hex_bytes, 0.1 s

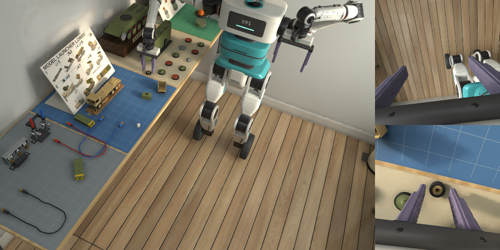R -120 1379 1699, 1 100 0, -94 1 33, 49. L 571 1007 1353, 0 100 0, -91 0 42, 128. Base. Camera 2191, 6 74 67, 100 -9 0

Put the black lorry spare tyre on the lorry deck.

80180083B8008008009D5800800800800800800000800800800
